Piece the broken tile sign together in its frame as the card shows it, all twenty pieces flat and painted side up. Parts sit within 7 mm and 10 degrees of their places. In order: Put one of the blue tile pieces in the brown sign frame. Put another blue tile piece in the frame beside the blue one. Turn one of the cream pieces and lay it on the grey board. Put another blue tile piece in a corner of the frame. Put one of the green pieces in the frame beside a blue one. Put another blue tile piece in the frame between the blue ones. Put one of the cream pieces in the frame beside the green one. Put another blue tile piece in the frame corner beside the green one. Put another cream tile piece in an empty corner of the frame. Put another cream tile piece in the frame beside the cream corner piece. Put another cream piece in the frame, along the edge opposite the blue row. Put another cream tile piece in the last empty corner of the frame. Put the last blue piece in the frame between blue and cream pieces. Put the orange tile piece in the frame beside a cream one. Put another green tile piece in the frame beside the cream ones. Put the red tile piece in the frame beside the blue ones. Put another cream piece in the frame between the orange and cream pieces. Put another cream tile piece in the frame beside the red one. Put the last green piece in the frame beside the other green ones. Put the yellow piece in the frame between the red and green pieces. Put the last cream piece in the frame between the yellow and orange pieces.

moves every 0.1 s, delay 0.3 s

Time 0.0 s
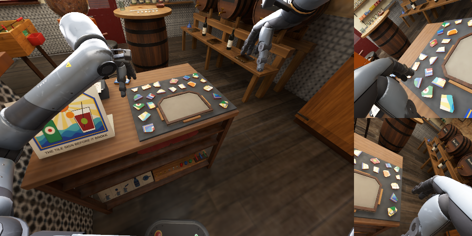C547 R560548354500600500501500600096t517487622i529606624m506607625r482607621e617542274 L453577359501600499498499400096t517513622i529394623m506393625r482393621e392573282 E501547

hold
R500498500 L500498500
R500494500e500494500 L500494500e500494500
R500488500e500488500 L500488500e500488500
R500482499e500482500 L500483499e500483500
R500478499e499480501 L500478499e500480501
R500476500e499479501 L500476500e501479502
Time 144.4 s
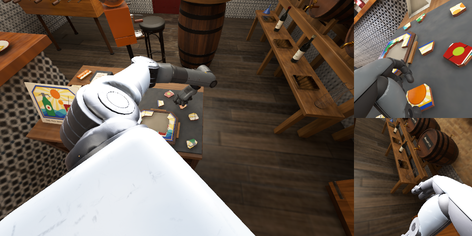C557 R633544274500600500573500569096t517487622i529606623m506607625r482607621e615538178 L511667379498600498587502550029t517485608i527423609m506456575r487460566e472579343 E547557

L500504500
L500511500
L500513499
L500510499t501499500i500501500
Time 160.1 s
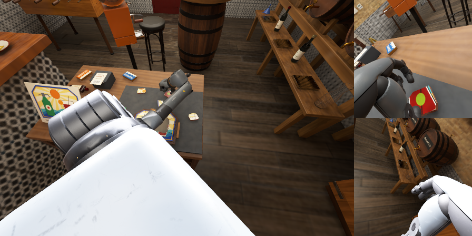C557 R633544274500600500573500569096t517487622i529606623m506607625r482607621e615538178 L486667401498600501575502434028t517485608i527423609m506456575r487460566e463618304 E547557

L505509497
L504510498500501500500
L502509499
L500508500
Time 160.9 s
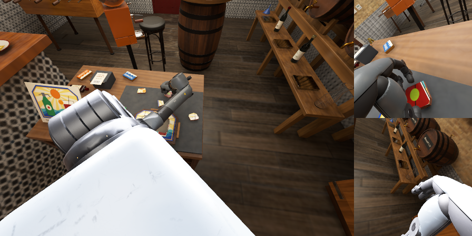C557 R633544274500600500573500569096t517487622i529606623m506607625r482607621e615538178 L488672400498600501575502433028t517485608i527423609m506456575r487460566e464619304 E547557

Lt500498499i500503498m500500499r500500499
Lt500496499i500505498m500500497r500500497
Lt500495499
Lt501494499i500506498m500500497r500500497
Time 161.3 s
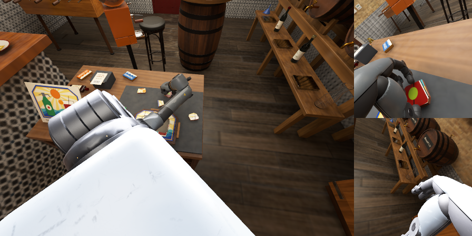C557 R633544274500600500573500569096t517487622i529606623m506607625r482607621e615538178 L488673400499600502575502433026t517483608i527425609m506456575r487460566e464619304 E547557

L500499500t501493499i500507498m500500497r500500497
L500493500m500500497
L500486499500501500500m500500497r500500497
L500482495500507500500
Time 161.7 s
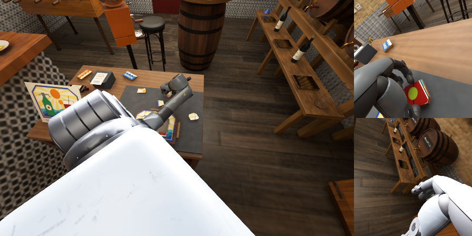C557 R633544274500600500573500569096t517487622i529606623m506607625r482607621e615538178 L488673400499600501575502433025t517483608i527425609m506456572r487460563e464619304 E547557

L500481491500514500500m500500497r500500497
L499484486500523501500e469503483
L498489482500529501500e461501479
L498495480500532500500m500500497r500499498e459498477
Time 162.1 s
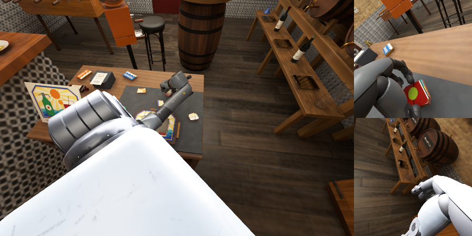C557 R633544274500600500573500569096t517487622i529606623m506607625r482607621e615538178 L488667399499600501570502428025t517483608i527425609m506456568r487460560e462619302 E547557

L499499480500533500500e459494478
L500500480500533500500
L500500480500533500500m500499499r500498499
L499500480499533500500
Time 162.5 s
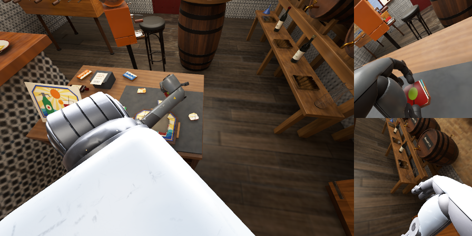C557 R633544274500600500573500569096t517487622i529606623m506607625r482607621e615538178 L487663392499600502534502406025t517483608i527425609m506456565r487459557e448620294 E547557

L499501481499533500500
L499501481500533500500
L499501480500533500500e460467505
L498500480499532500500
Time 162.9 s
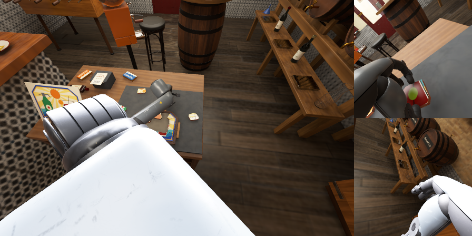C557 R633544274500600500573500569096t517487622i529606623m506607625r482607621e615538178 L486663384500600502486502401026t517483608i527425609m506455564r486457556e431614287 E547557

L498500481499532500500
L499501481499533499500
L499501480499533499500
L498500481499532500500
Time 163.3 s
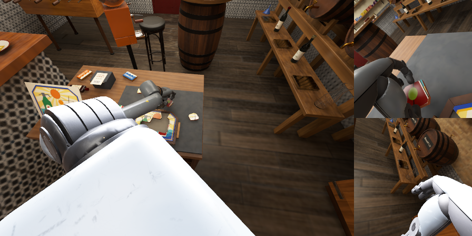C557 R633544274500600500573500569096t517487622i529606623m506607625r482607621e615538178 L486663376500600502442502419026t517483608i527425609m506455564r486457556e415601289 E547557

L498500481499532500500
L498501482499532500500e501454534
L497500483499532500500e505478521
L498499482499533500500
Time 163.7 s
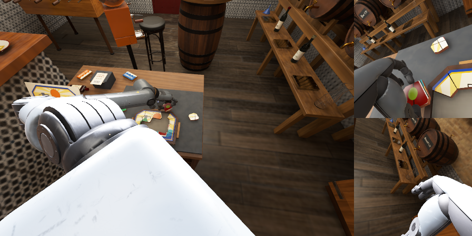C557 R633544274500600500573500569096t517487622i529606623m506607625r482607621e615538178 L485663367501600501410502456026t517483608i527425609m506455564r486457556e404580300 E547557

L498498482500533500500
L498499482500532500500
L497499483499532500500
L498499483499533501500
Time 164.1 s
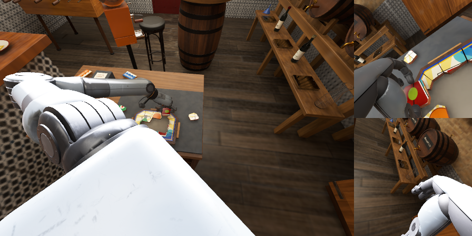C557 R633544274500600500573500569096t517487622i529606623m506607625r482607621e615538178 L484663359502600500400502502026t517483608i527425609m506455564r486457556e405568309 E547557

L498499483499533501500e510502513
L498500483499532501500e511501514
L498500483499532500500e511502513
L497500482500532500500
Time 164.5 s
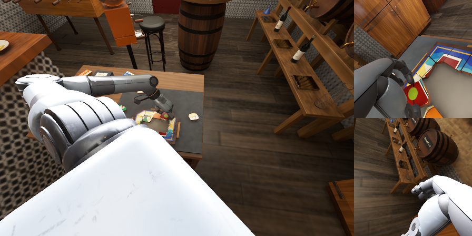C557 R633543274500600500573500569096t517487622i529606623m506607625r482607621e615538178 L484663351502600499413502549026t517483608i527425609m506455564r486457556e408572312 E547557

L497499482500532501500
L498499482500532501500
L498500482500532501500
L498503483499529501500
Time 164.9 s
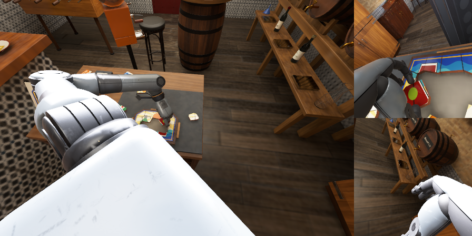C557 R633544274500600500573500569096t517487622i529606623m506607625r482607621e615538178 L483664343501600499445502584026t517483608i527425609m506455564r486457556e412573317 E547557

L498504485499526501500
L499504489500519500500
L499503493500512500500
L499502496
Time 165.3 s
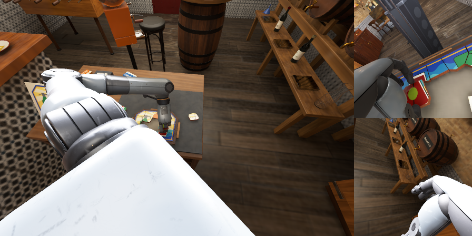C557 R633544274500600500573500569096t517487622i529606623m506607625r482607621e615538178 L482664335500600498488502599026t517483608i527425609m506455564r486457556e416574321 E547557

L500501499500502500500
hold
hold
L498498504500501500500
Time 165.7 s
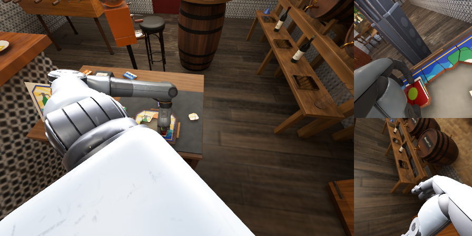C557 R633544274500600500573500569096t517487622i529606623m506607625r482607621e615538178 L482665332500600498504502600026t517483608i527425609m506455564r486457556e418576322 E547557

L497497507500502500500
L498500505
L499503501
L499505500
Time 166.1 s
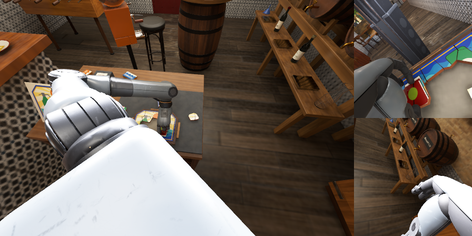C557 R633544274500600500573500569096t517487622i529606623m506607625r482607621e615538178 L481665334500600498506502600026t517483608i527425609m506455564r486457556e418576323 E547557

L500506500
L501505499
L501504498
L501503498
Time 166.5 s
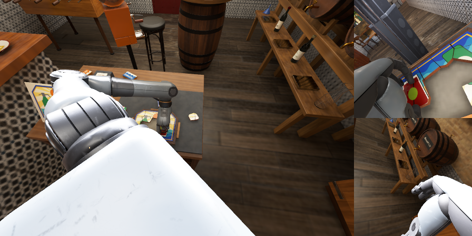C557 R633544274500600500573500569096t517487622i529606623m506607625r482607621e615538178 L481667334500600498506502600026t517483608i527425609m506455564r486457556e419577323 E547557

L501502499t501495499i500505499
Lt500498500i500502500
Lt500501500i500499500
Lt500502500i500498500
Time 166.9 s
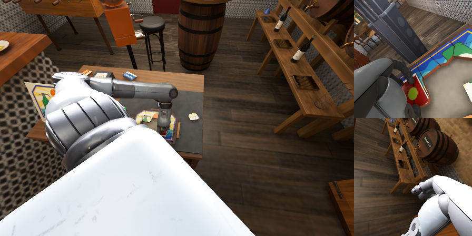C557 R633544274500600500573500569096t517487622i529606623m506607625r482607621e615538178 L481668334500600498506502600026t517483608i527425609m506455564r486457556e419578323 E547557

Lt500503500i500497500
Lt500502500i500498500m500501504r500501503
L500499500m500500506r500501505
L500496500m500500506r500501505
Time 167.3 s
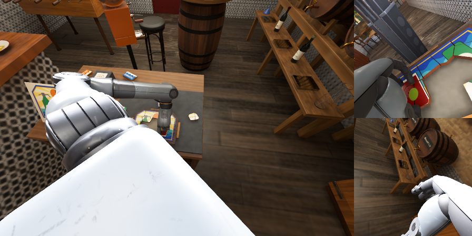C557 R633544274500600500573500569096t517487622i529606623m506607625r482607621e615538178 L481668334500600498506502600027t517484608i527424609m506455564r486457556e419578323 E547557

L499492501t501497500i500502500m500500508r500502508
L499488505500494500500t500496500i499504500
L499487511500486500500
L497492518500478500500t500499499i500502499m500500501
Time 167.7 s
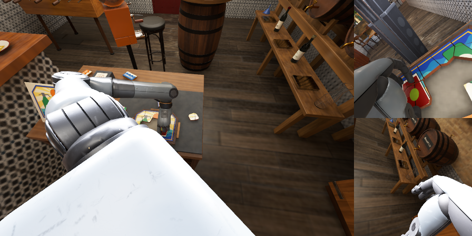C557 R633544274500600500573500569096t517487622i529606623m506607625r482607621e615538178 L481667334500600498506502600029t517485608i527422609m506456570r487458561e419578323 E547557

L497498524500472500500t501496499i500504499m500500498r500500498
L497500527500469500500t500501500i500501500m500500501r500500501
L497500527500469499500t500499500i500503500m500500499r500500499
L496500526500469499500i500499500m500500501r500500501e493497494
